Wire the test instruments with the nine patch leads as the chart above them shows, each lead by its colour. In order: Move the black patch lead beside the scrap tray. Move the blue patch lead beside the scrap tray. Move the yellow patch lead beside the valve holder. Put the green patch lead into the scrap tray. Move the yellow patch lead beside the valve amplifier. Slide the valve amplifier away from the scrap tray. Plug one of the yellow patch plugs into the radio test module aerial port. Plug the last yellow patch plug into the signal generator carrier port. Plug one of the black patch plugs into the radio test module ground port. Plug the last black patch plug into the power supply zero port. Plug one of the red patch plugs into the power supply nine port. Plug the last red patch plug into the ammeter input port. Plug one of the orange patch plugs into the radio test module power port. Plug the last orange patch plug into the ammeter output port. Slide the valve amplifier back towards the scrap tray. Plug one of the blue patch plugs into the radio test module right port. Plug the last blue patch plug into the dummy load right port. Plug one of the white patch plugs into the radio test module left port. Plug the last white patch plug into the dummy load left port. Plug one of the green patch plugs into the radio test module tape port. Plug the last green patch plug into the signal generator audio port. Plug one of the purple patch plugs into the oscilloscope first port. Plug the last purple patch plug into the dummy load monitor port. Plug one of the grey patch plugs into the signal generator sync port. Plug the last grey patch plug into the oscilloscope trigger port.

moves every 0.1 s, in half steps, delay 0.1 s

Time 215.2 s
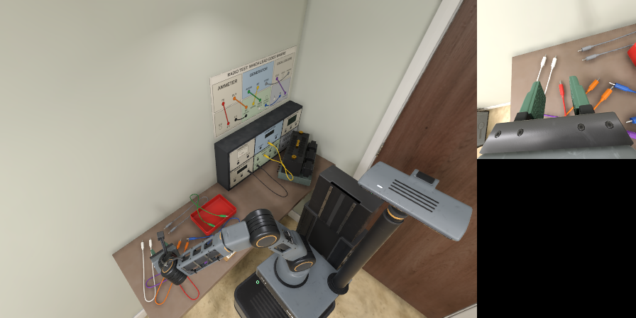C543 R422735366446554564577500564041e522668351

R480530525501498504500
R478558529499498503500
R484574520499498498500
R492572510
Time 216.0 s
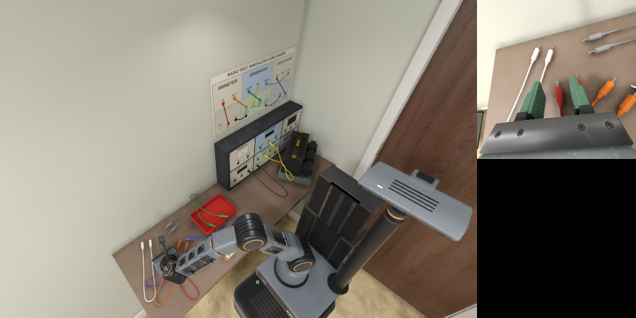C543 R418753371445554564575500566041e513675352

R501498502
R500500500500500500483
R500504500
R502510499500498500500
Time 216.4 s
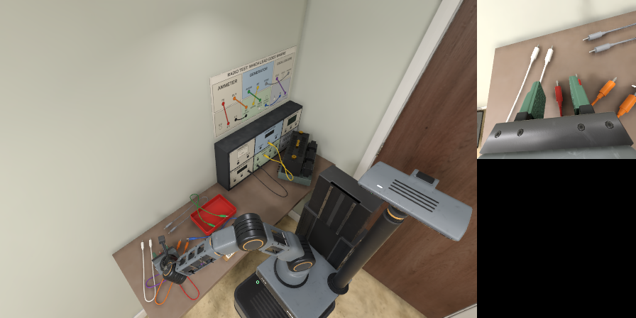C543 R418753371445554563575500566041e513675352

R502512499
R502512499500498500500
R500512500
R500512500
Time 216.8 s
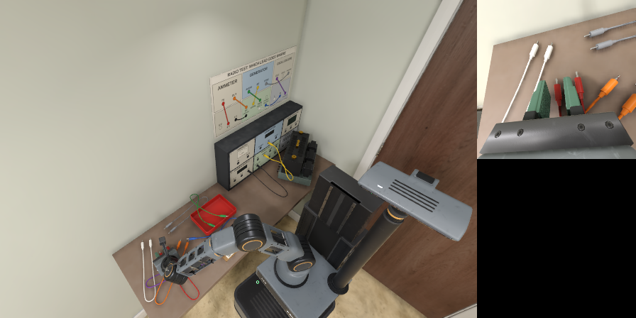C543 R418756371444554562574500567024e512676352

R500512500
R500512500
R500512500
R500510500
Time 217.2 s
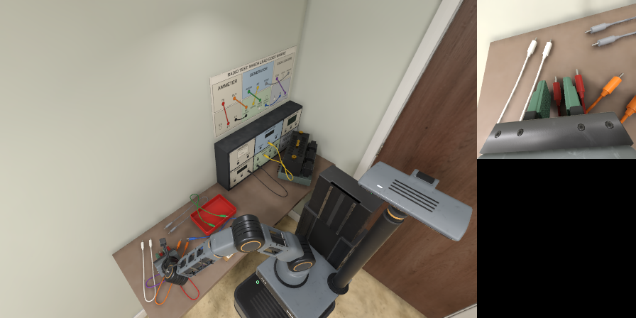C543 R418758371444554562574500567024e511677352

R500500500
hold
hold
hold
hold
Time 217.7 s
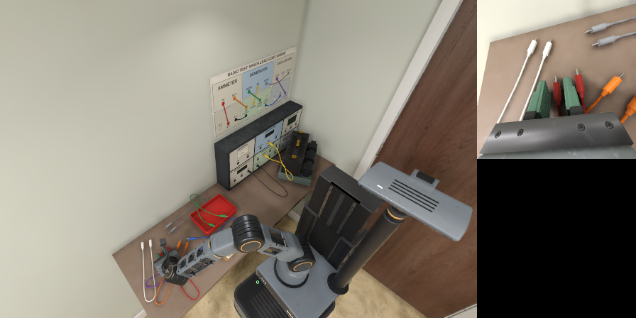C543 R418758371444554562575500567024e511677352

hold
R500500500500500500475
hold
hold
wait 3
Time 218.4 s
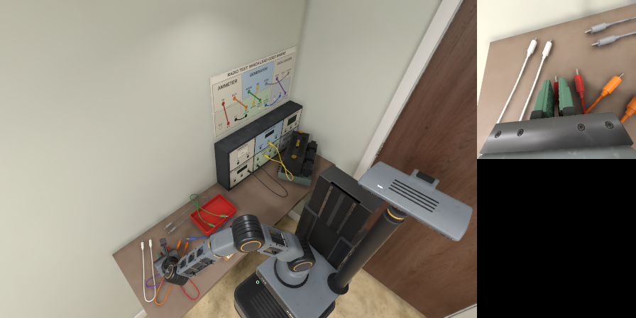C543 R418758371444554562575500567010e511677352

hold
hold
R502474492499494503500
R505446485499488506500
R500416481497480509500
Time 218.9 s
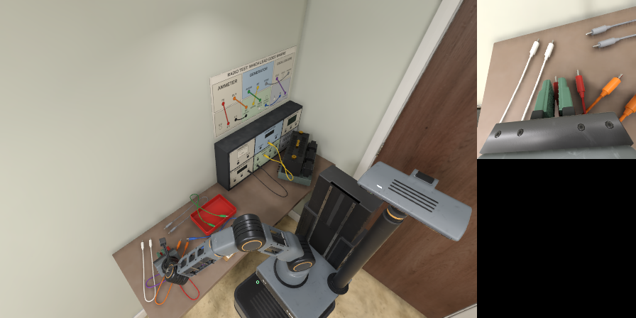C543 R419753369440553560572502570010e514674352

R492400481497476514500
R490390481498474516500
R495388474497474517500
R507380464495472518500
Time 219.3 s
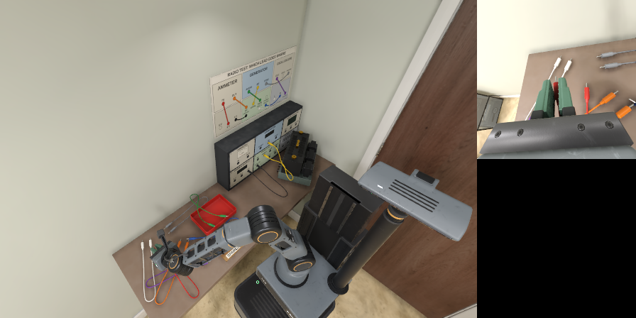C543 R417731365425548547557510581010e527665355

R520362454494466520500
R532336450498460526500
R539320450500456529500
R546306450500454533500
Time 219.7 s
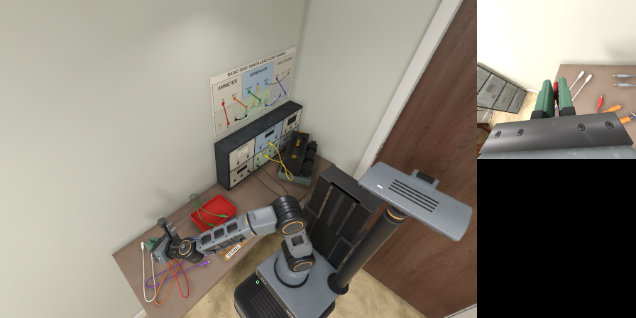C543 R423698355409534523530520593010e548657359

R550304453501454535500
R554306462503456537500
R560306470504456538500
R561314479504460538500
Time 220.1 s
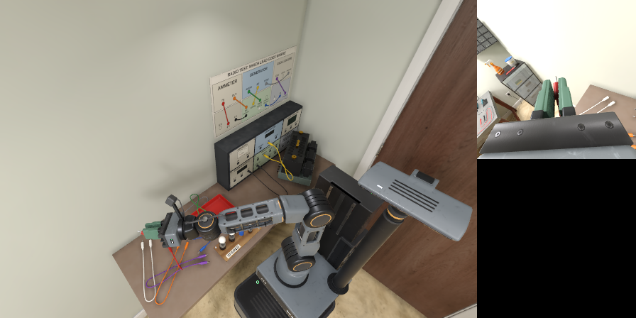C543 R434658346401508491493521598010e568655362

R559322485505464537500
R561340486504468536500
R562358485505472533500
R561384486506478527500
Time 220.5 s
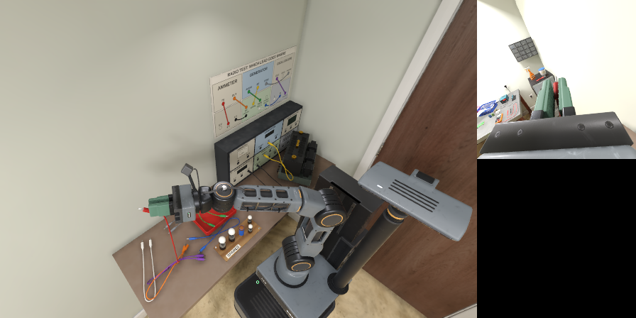C543 R447624343406485468466512593010e575656362

R557408489508482523500
R552422495512484521500
R545428499510486519500
R538430504510486519500
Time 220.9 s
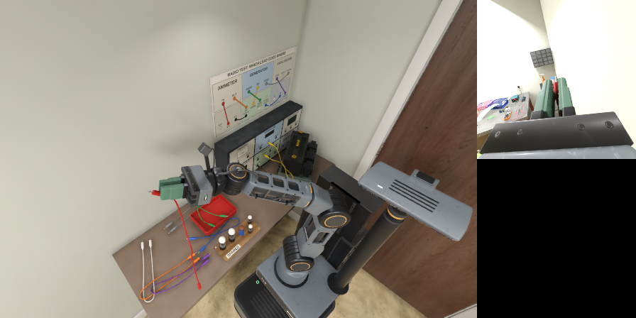C543 R457608341413475457455501589010e577656362

R535434506508488519500
R525448505505490516500
R517462503502494511500
R506480501
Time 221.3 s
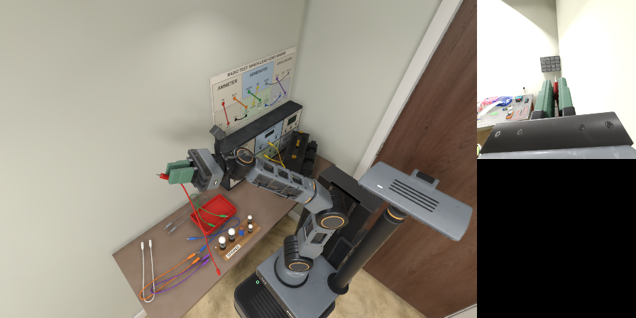C543 R463595342421467448448490585010e575656361

R501494502499500503500
R500500500
hold
hold
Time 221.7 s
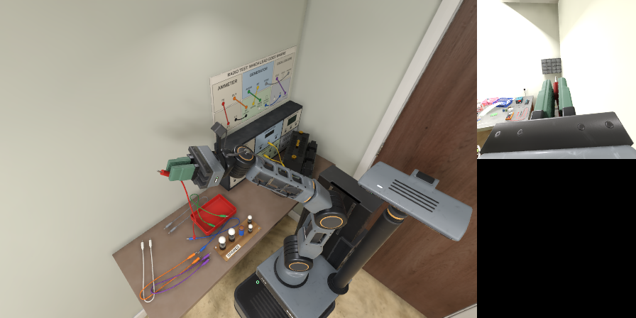C543 R464594342422466448448490585010e575656361

hold
hold
hold
hold
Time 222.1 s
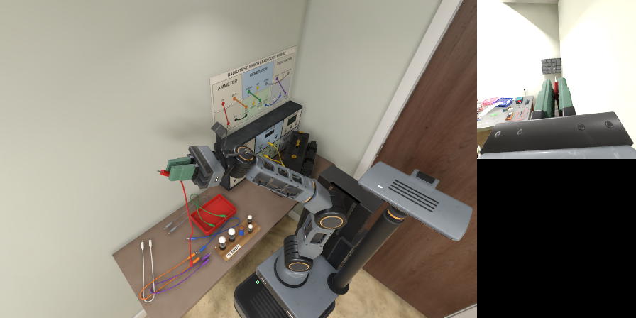C543 R464594342422466448449490585010e575656361

hold
hold
hold
hold
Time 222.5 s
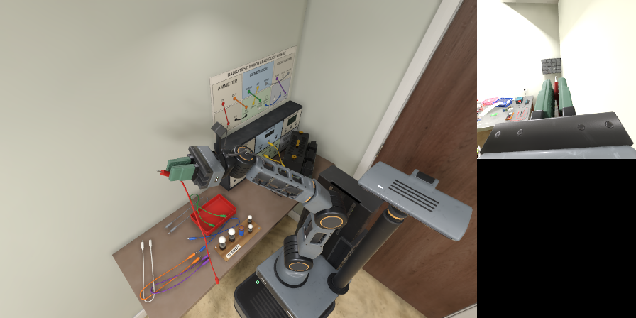C543 R464594342422466448449490585010e575656361

hold
hold
hold
hold
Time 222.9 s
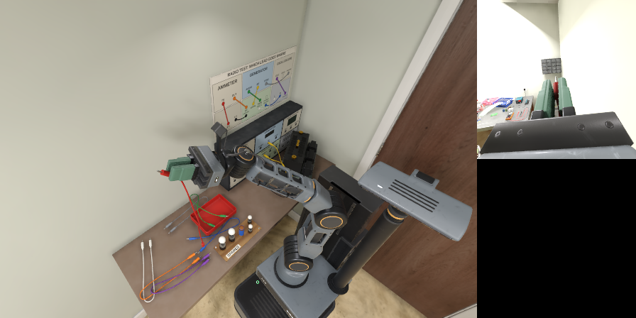C543 R464594342422466448449490585010e575656361

hold
hold
hold
hold
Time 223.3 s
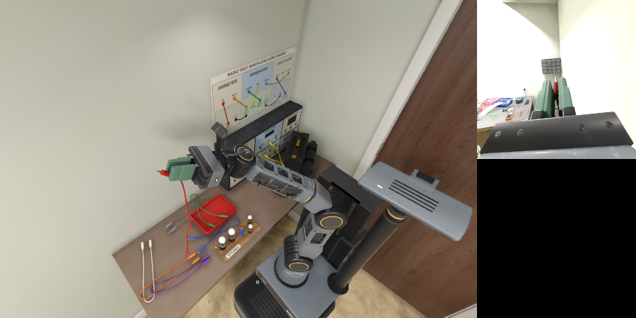C543 R464594342422466448449490585010e575656361

hold
hold
hold
hold
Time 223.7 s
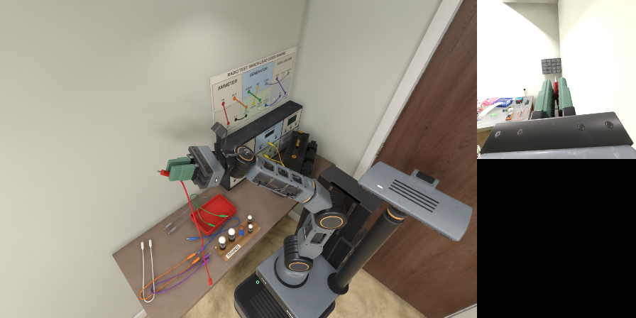C543 R464594342422466448449490585010e575656361

hold
hold
hold
hold
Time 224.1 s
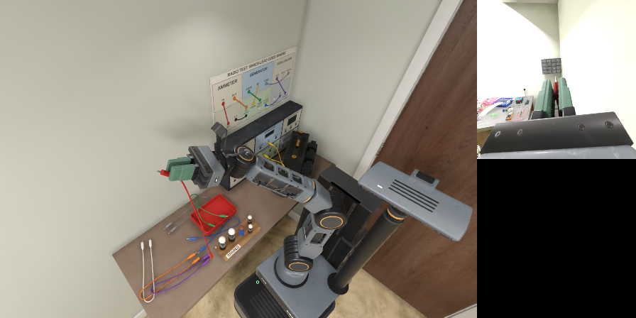C543 R464594342422466448449490585010e575656361

hold
hold
hold
hold
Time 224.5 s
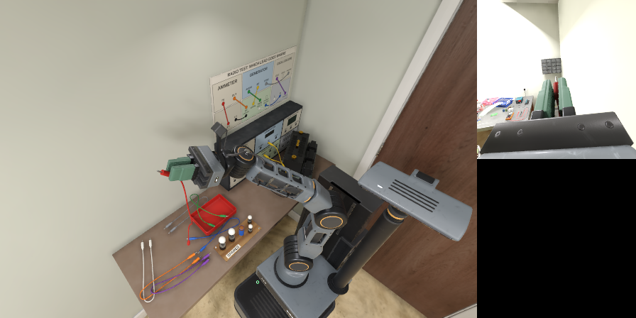C543 R464594342422466448449490585010e575656361

hold
hold
hold
hold
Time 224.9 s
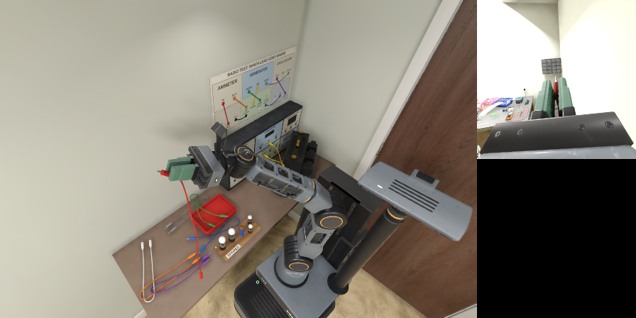C543 R464594342422466448449490585010e575656361

hold
hold
hold
hold
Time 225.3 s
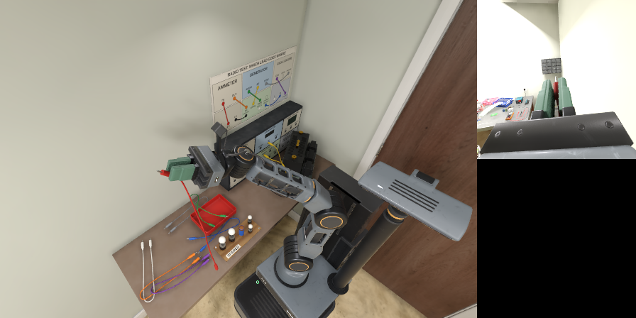C543 R464594342422466448449490585010e575656361

hold
hold
hold
hold
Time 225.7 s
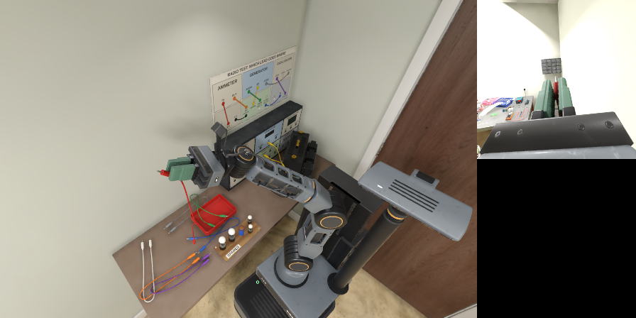C543 R464594342422466448449490585010e575656361

hold
hold
hold
hold
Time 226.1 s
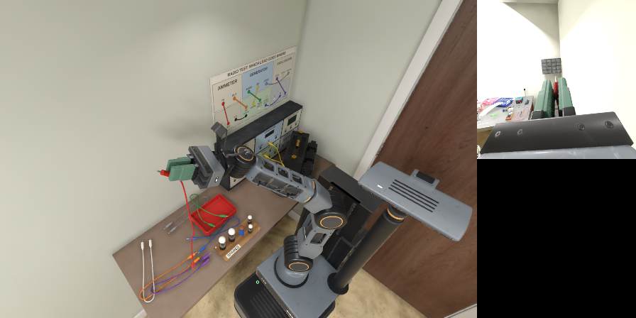C543 R464594342422466448449490585010e575656361

hold
hold
hold
hold
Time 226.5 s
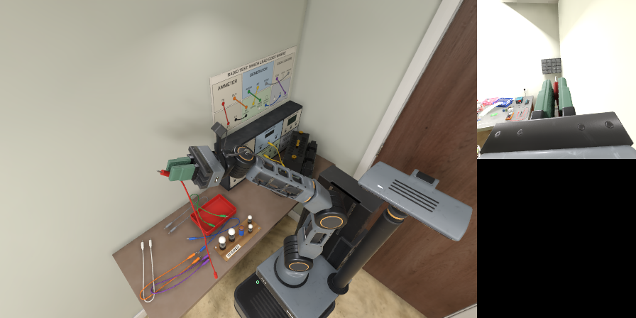C543 R464594342422466448449490585010e575656361

hold
hold
hold
hold
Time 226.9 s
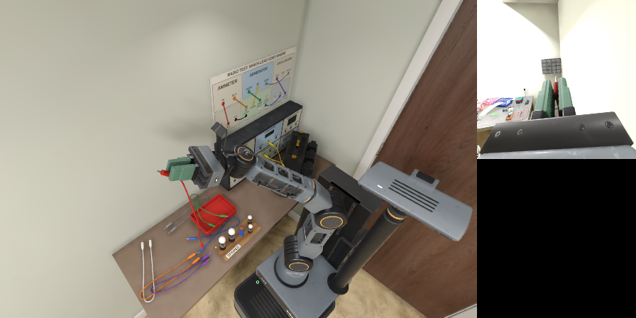C543 R464594342422466448449490585010e575656361

hold
hold
hold
hold
